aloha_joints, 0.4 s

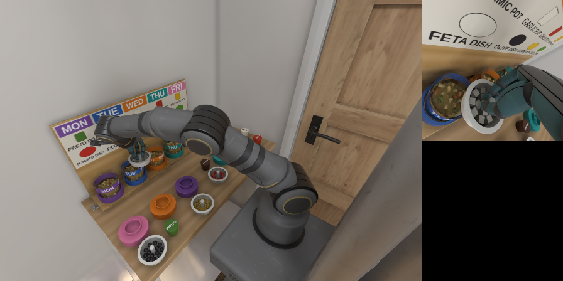R joints -40 45 -27 68 -20 66 88, 586 118 1017, -1 -1 -100, 51 -86 0, 4, tips 13 30 104, 17 44 105, 3 48 106. Torso joints 586. Base. Camera 2 372 1486, 53 -62 -58, -77 -64 -2
[-0.691, 0.784, -0.467, 1.180, -0.345, 1.146, 1.527, 0.04, 0.013, 0.030, 0.104, 0.017, 0.044, 0.105, 0.003, 0.048, 0.106, 0.586, 0.000, 0.000, 0.000]

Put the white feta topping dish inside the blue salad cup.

[-0.623, 0.939, -0.425, 0.908, -0.316, 1.201, 1.448, 0.00, 0.014, 0.042, 0.100, 0.017, 0.037, 0.102, 0.004, 0.042, 0.103, 0.586, 0.000, 0.000, 0.000]
